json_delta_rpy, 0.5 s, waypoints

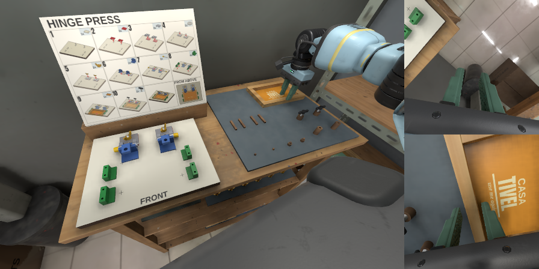R 550 -616 49, 0 0 -100, 99 -14 0, 32. L 401 308 244, 0 0 -100, -42 91 0, 25. Base. Head -26 48. Camera 197 -35 425, 60 -29 -74, -44 -90 0

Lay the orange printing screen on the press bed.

{"right": {"position": {"x": -0.4, "y": 0.0, "z": -23.8}}, "left": {"position": {"x": 0.2, "y": 0.2, "z": -0.1}}, "base": {"forward": 0.0, "left": 0.1, "turn_left": 0.0}, "head": {"pan": 0.1, "tilt": 0.0}}
